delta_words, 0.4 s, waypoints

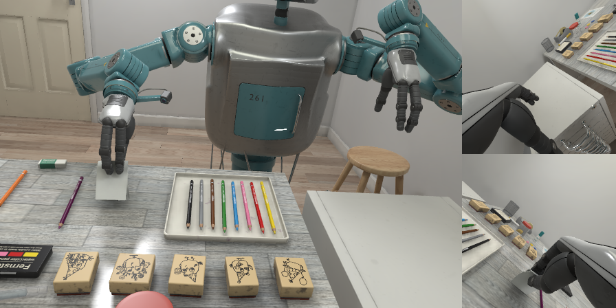R -181 306 562, 2 92 -40, 2 -40 -92, 3, tips 14 32 125, 20 48 125, 4 51 126. L 362 213 714, 0 100 0, -5 0 100, 96, tips 15 12 123, 21 -106 124, 4 -106 125. Camera 380, 4 42 91, 100 -9 0

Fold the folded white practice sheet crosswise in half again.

R right 8 down 10 near 8 tipnear 17 ccw 2 tipright 1 close 3t502513496i500495498m500495497 L right 0
